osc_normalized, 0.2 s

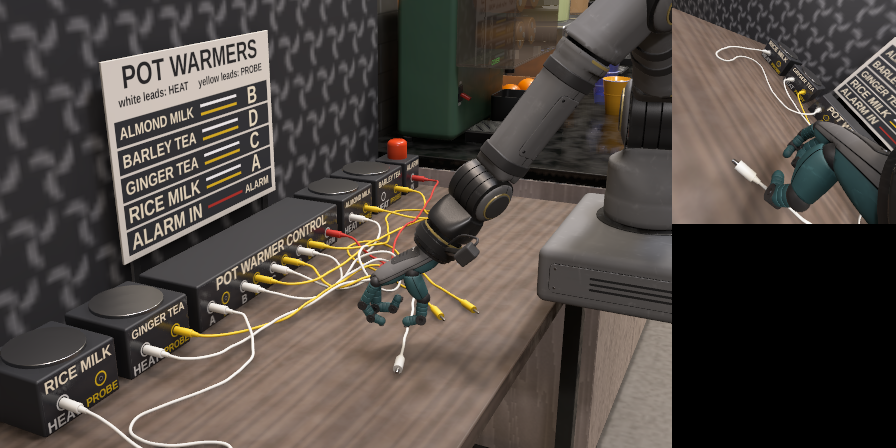R 324 331 867, -3 10 -99, 96 27 0, 12, tips 14 22 90, 14 57 91, 6 36 62. Base. Camera -82 1221 1358, 46 -83 -33, -88 -48 -2

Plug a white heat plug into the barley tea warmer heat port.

[-0.035, 0.038, -0.057, 0.000, 0.000, -0.007, 0.71, 0.000, 0.000, 0.000, 0.000, 0.000, 0.000, 0.000, 0.000, 0.000, 0.000, 0.000, 0.000]
